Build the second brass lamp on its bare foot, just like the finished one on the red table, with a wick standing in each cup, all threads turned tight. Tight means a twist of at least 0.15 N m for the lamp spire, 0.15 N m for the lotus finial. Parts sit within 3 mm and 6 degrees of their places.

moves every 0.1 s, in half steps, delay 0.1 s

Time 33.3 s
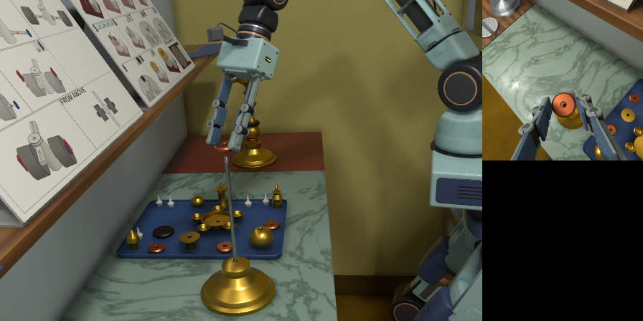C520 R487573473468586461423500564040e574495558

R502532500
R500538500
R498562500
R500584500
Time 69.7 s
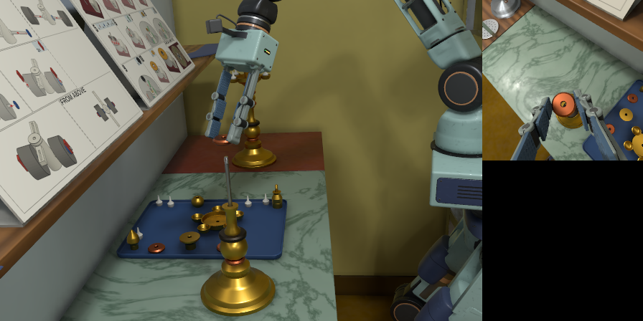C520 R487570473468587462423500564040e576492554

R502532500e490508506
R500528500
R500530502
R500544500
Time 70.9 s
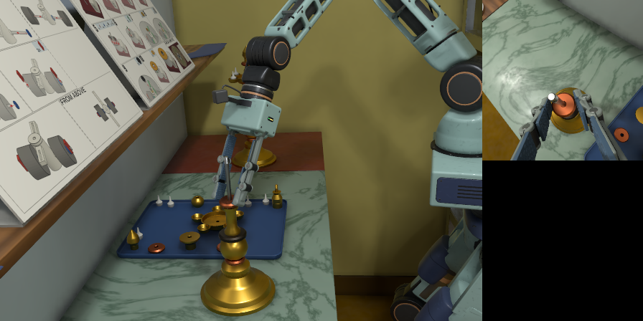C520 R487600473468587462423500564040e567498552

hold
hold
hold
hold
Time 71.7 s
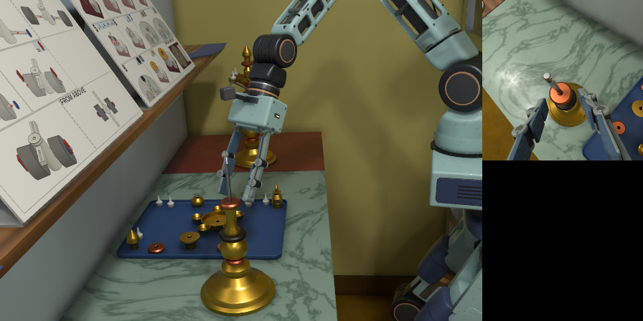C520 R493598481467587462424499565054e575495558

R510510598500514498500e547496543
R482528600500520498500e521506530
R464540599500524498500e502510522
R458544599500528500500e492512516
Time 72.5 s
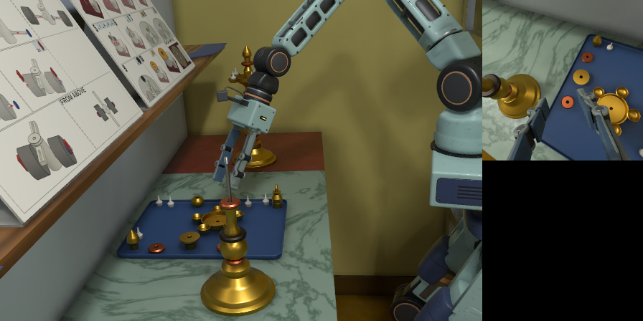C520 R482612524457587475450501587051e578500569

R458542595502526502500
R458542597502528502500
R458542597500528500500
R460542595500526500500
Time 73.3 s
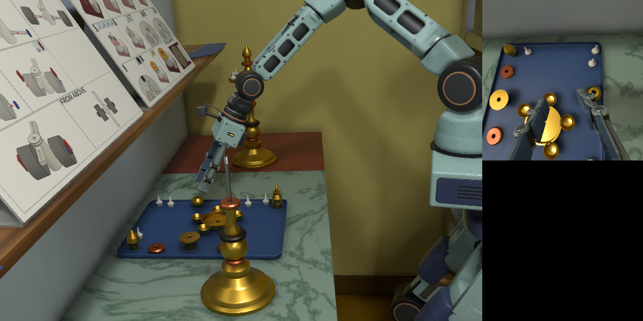C520 R463631566451587493487501599051e566515575

R469528569502520500500
R479520546502514500500
R490508522
R498502506500502502500
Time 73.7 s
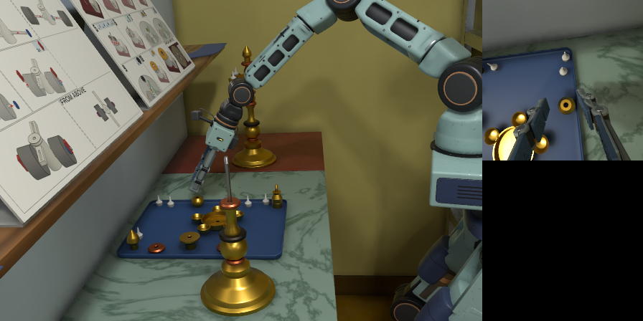C520 R459636577450587499497500600051e562520576

R500498500
hold
hold
hold
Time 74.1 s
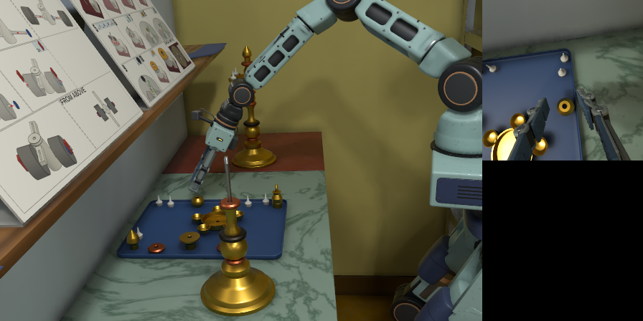C520 R459635577450586499498500600051e562520576

R500522498
R500542496
R498548496
R498538498
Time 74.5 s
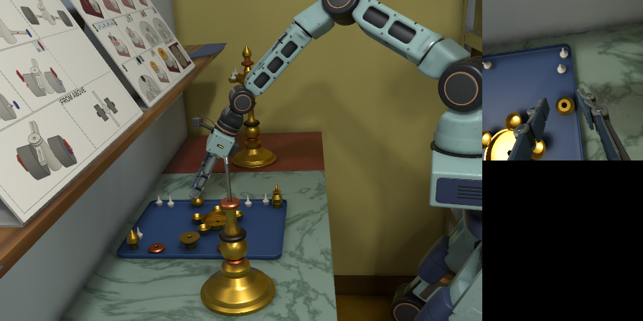C520 R458642576450586499497500600051e559523576

R500528500
R500516500
hold
hold
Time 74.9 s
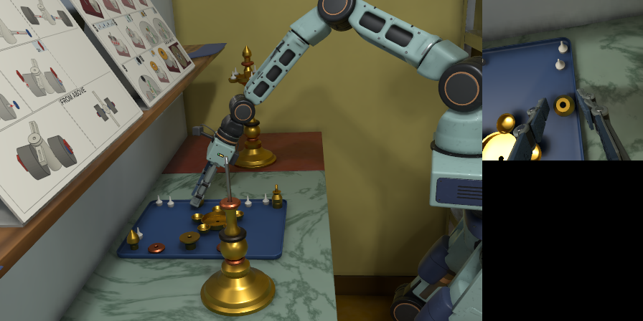C520 R458646576450586499498500600051e558525575

hold
R500500500500500500460
R500500500500500500460
R500500500500500500460
R500500500500500500460
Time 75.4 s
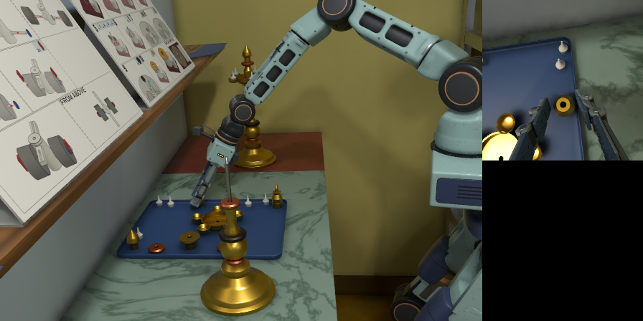C520 R458646576450586499498500600037e558525575

hold
hold
hold
hold
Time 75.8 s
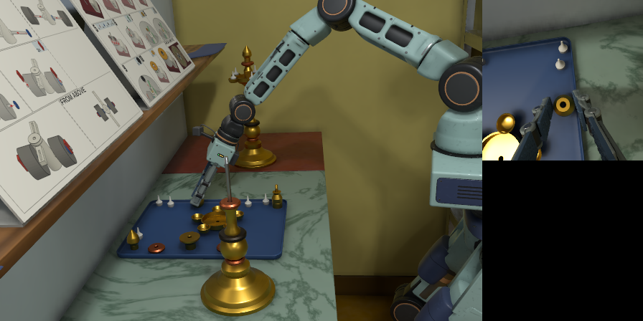C520 R458646576450586499498500600037e558525575

R500474500
R502444498
R504410492500498500500e536454503
R506396484500496500500e544448503
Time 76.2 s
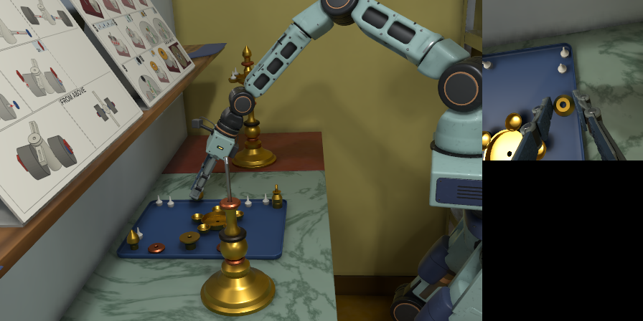C520 R459636575450586499497500600037e562519575

R507390470500492500500e546444497
R511394454500490500500e544448491
R517402440500486500500e542450487
R519408430500482500500
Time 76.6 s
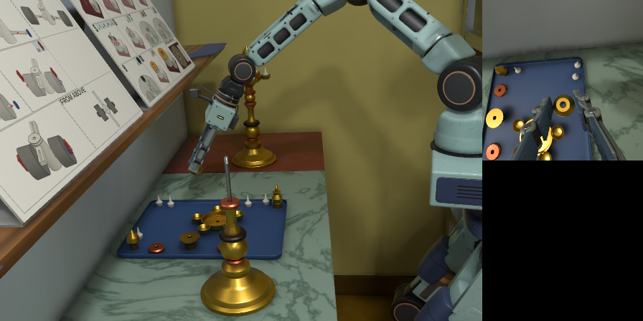C520 R461613566450587495490500599037e572507573

R521418424500482500500
R523420418500480500500
R522422416498480500500
R522422416498480500500
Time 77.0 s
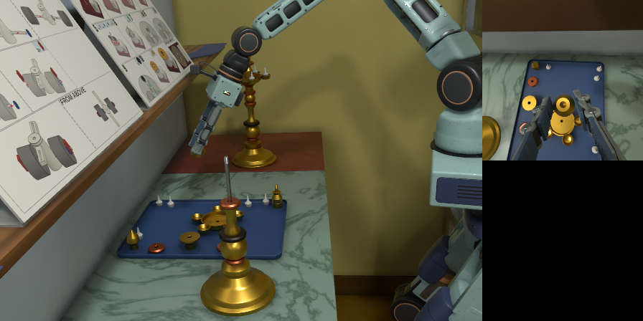C520 R466596549451586488476500597037e579498568

R522426416500480500500
R522428414500478500500
R524428410500478500500
R526434406498478500500e516486486
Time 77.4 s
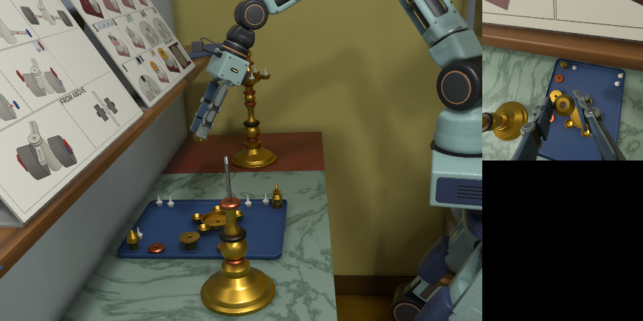C520 R471580530454587481461499592037e585492563

R526444402498476500500
R526452402500476500500
R526458396500476500500
R528468393498474500500
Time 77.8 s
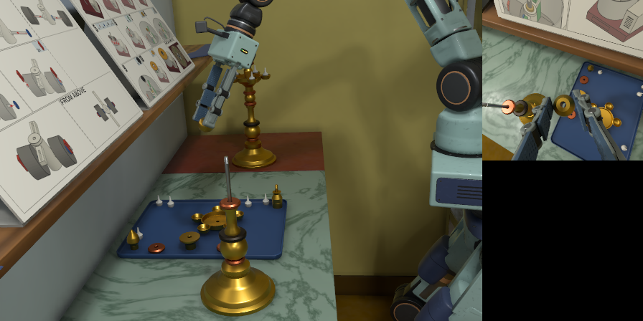C520 R477569508458587474446499584037e586489559

R530476391498474500500
R530484393500474500500
R528492393500474500500e472506485
R526498402498476500500
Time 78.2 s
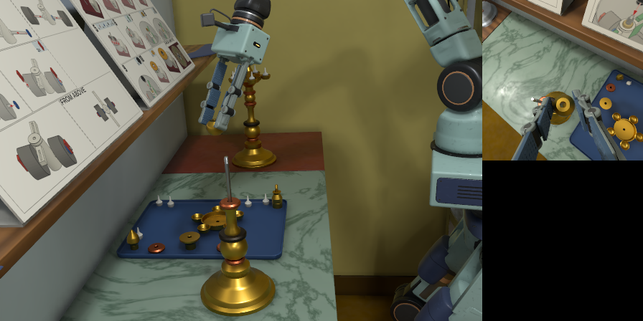C520 R483566485464587466430499572037e583489554

R523502422498482500500
R515504448500488500500
R508502474
hold
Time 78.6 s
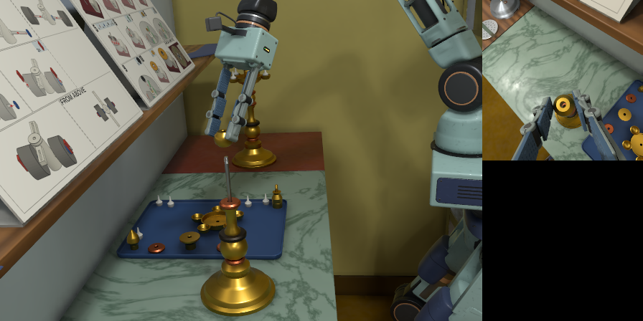C520 R487567472468587462424499565037e579490551

hold
R500514500
R500530500
R500532500
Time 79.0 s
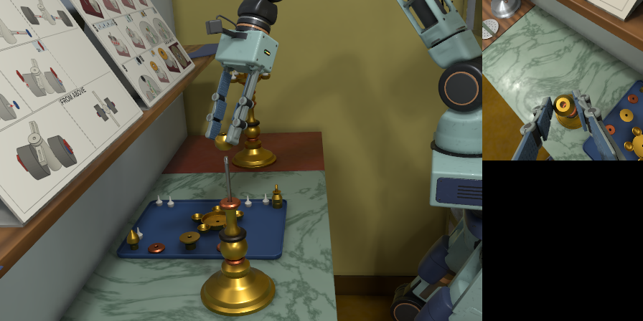C520 R487570472468587462424500565037e578490551

R500526500
R500526500
R500536500
R500556500
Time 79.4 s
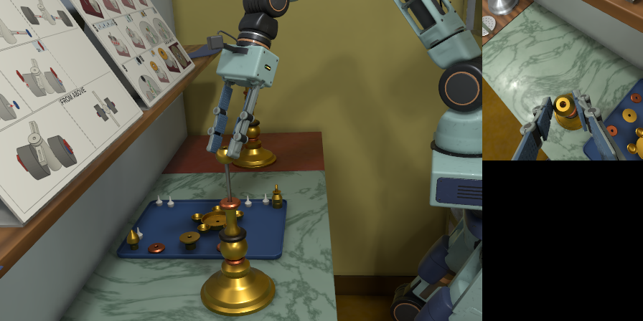C520 R487577473467587462424500565037e576491551

R500570498
R498572498
R500560498500498500500
R500544500
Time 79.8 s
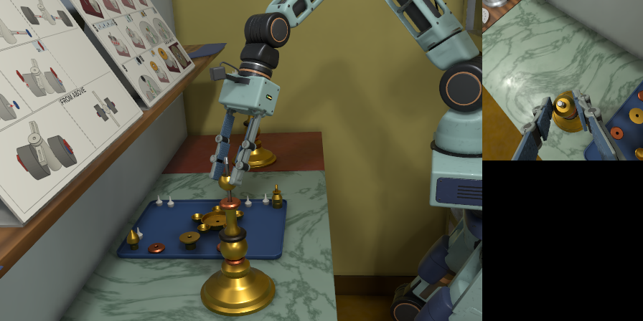C520 R487591473468587462423500564037e571494551

R500528500500500500513
R500514500
R500504500
hold
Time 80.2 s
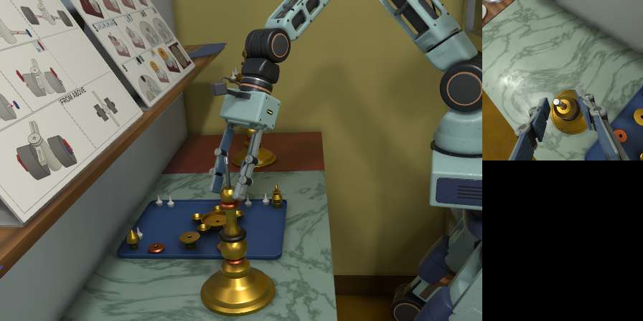C520 R487595472468586462423500564050e569495551

hold
hold
R512484516e516496520
R527466534e541488533
R541452557
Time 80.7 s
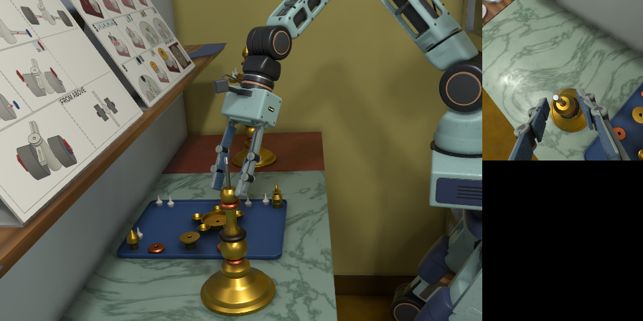C520 R489592476467587462423500564050e573494554

R545458567
R523500574500498498500
R495552570500496498500
R475586560500496498500
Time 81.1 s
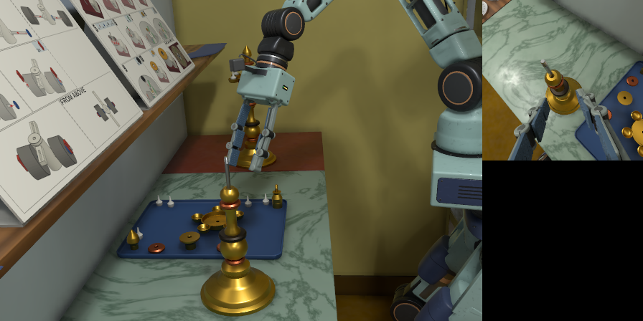C520 R494592491468587461423500563050e582494564

R473594552500496500503
R469596549500496500500
R467596551
R469596551502498500500
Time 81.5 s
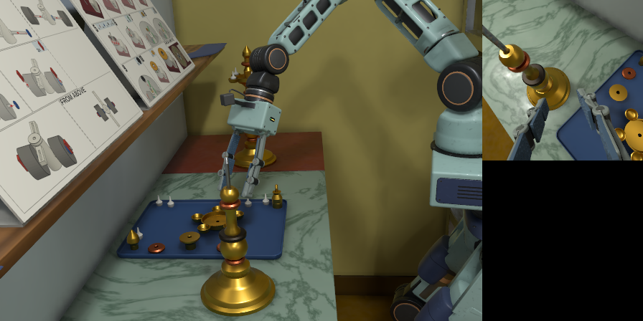C520 R488612502470587460421501561053e572507572

R471594549502498502500
R469592551502498502500
R471584547500498500500
R479566536500498500500e478560526
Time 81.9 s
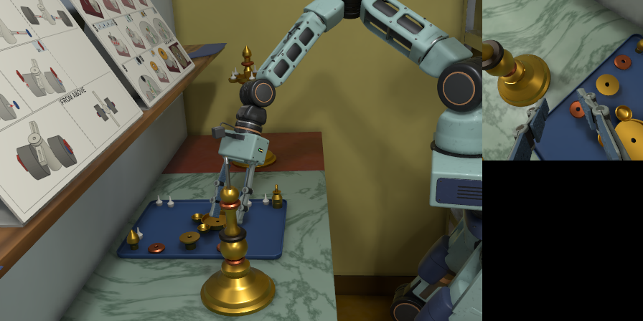C520 R481632512471586459419501559053e564522579

R486544524e486540516
R494520512
R498506502
hold
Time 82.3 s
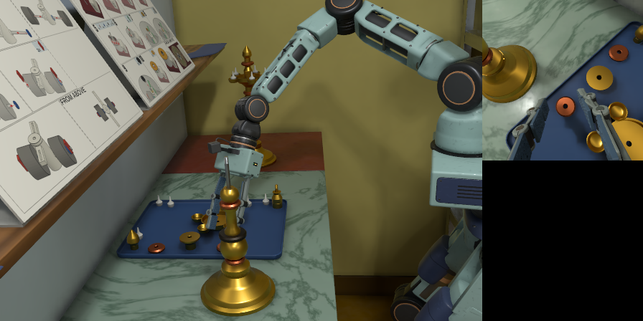C520 R480638515471586459419500559053e562527581

hold
R502520500
R502540500
R500546500
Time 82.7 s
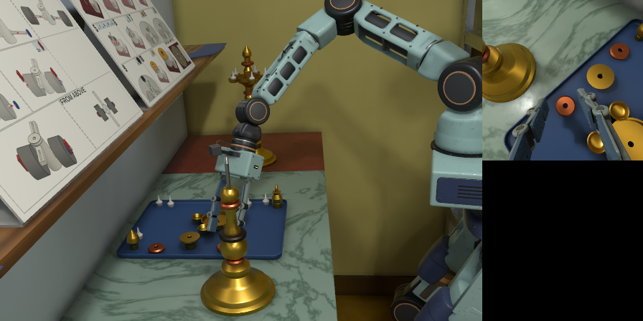C520 R480643515471587459419500559053e560529581

R500538500
R500526500
R500514500
R500506500
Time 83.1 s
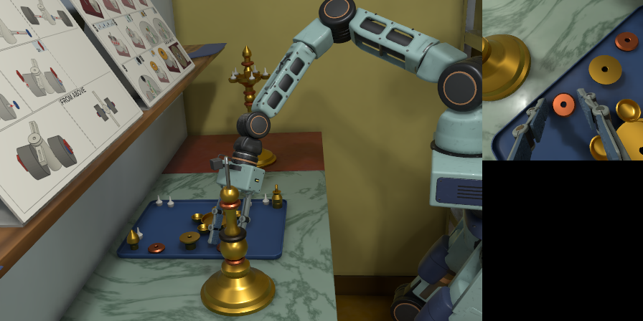C520 R480649515471586459419500559053e558533580

hold
hold
R500500500500500500460
R500500500500500500460
R500500500500500500460
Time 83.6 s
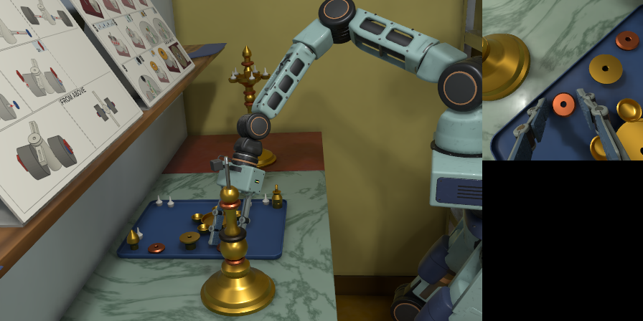C520 R480649515471586459419500559041e558533580

R498502500502500500460
R500502500502500500490
R500502500500500500490
R500502500500500500490
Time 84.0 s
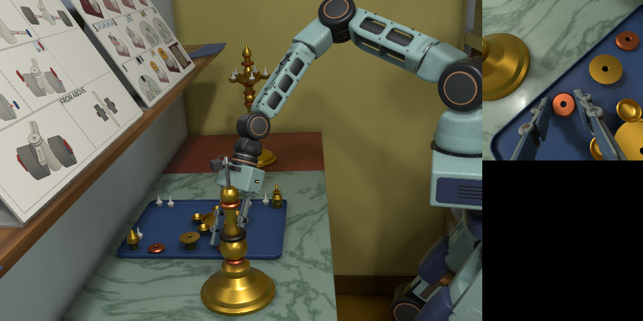C520 R480649515471587460419500559041e558532580

hold
hold
hold
hold
R500478500
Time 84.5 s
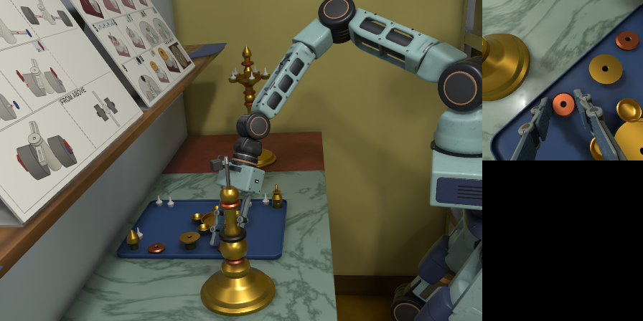C520 R480649515471587460419500559041e558532580

R500452498
R500422492
R502406484
R504400474
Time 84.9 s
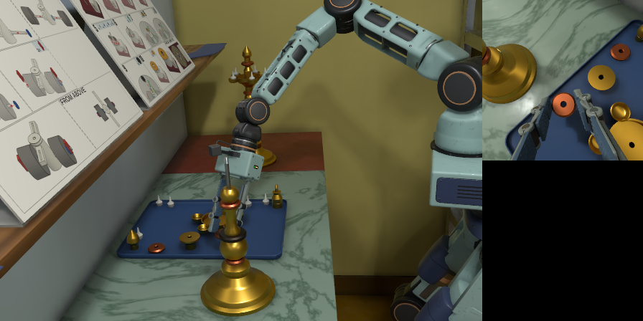C520 R480634513471587460419500559041e562523579

R505400466498502500500e530448485
R505400464e530450483
R505402464e526454482
R503402464500500500500e526456480
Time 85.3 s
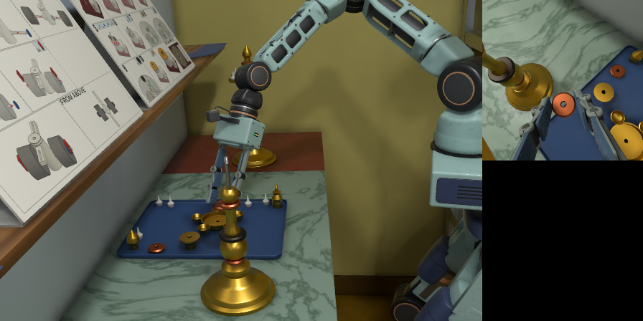C520 R481612506470587460420500560041e569511575

R503402464500502500500
R505400464
R507402466
R507402466498502500500
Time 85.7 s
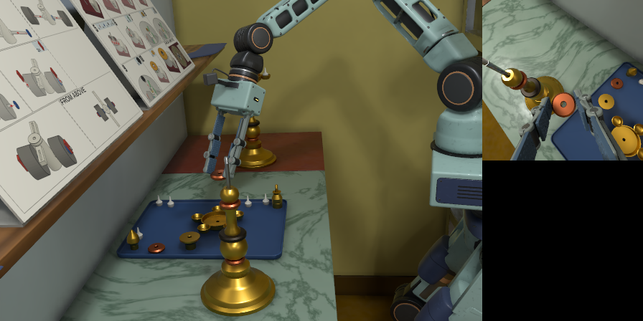C520 R482591498470587461421500561041e575502569

R509402464
R511408452500502500500
R513420440500502500500e511472464
R515444422500502500500
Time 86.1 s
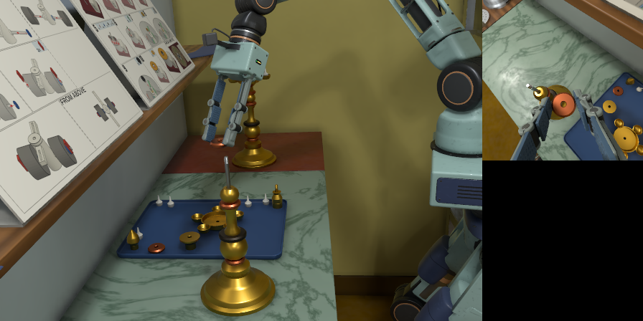C520 R484571488469587461422500562041e579494561

R515468418498504500500
R511488430
R509496452
R504500480
